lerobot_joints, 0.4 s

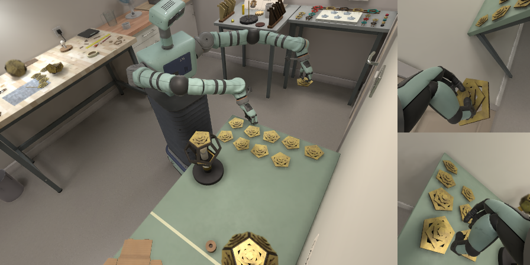R joints 108 11 -100 64 -133 80 -107, 586 92 82, -1 0 -100, 98 -19 -1, 13, tips 14 21 90, 14 58 91, 5 37 62. L joints 52 76 -39 58 117 -64 -11, 592 539 95, 0 0 -100, -97 25 0, 7, tips 14 -25 90, 15 -52 92, 5 -37 56. Torso joints 219. Base. Camera 1138 -527 927, -60 33 -73, 62 77 -16
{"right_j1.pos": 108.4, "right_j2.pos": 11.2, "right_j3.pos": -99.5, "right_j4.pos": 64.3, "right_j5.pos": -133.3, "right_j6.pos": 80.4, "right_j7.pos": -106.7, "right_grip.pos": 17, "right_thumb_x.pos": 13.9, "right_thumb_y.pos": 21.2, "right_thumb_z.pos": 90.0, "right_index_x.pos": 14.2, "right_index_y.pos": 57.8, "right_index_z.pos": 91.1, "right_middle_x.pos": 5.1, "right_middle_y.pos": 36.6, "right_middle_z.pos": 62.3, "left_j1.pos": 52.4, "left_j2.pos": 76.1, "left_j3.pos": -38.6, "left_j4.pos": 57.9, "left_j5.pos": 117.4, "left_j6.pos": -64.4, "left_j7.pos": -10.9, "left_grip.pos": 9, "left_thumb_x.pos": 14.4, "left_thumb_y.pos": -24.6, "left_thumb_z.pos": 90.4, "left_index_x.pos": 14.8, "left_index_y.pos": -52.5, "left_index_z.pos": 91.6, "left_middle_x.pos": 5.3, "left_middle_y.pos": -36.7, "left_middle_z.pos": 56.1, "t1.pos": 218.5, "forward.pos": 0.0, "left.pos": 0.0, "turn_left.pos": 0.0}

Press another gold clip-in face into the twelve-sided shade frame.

{"right_j1.pos": 106.1, "right_j2.pos": 7.8, "right_j3.pos": -100.2, "right_j4.pos": 59.8, "right_j5.pos": -134.0, "right_j6.pos": 78.7, "right_j7.pos": -105.9, "right_grip.pos": 17, "right_thumb_x.pos": 13.7, "right_thumb_y.pos": 22.0, "right_thumb_z.pos": 89.3, "right_index_x.pos": 13.6, "right_index_y.pos": 57.8, "right_index_z.pos": 91.0, "right_middle_x.pos": 5.0, "right_middle_y.pos": 36.7, "right_middle_z.pos": 61.7, "left_j1.pos": 52.4, "left_j2.pos": 76.1, "left_j3.pos": -38.5, "left_j4.pos": 57.9, "left_j5.pos": 117.4, "left_j6.pos": -64.4, "left_j7.pos": -11.0, "left_grip.pos": 0, "left_thumb_x.pos": 14.6, "left_thumb_y.pos": -26.9, "left_thumb_z.pos": 89.6, "left_index_x.pos": 15.7, "left_index_y.pos": -50.1, "left_index_z.pos": 90.8, "left_middle_x.pos": 5.2, "left_middle_y.pos": -36.7, "left_middle_z.pos": 56.0, "t1.pos": 218.6, "forward.pos": -0.1, "left.pos": 0.0, "turn_left.pos": 0.0}
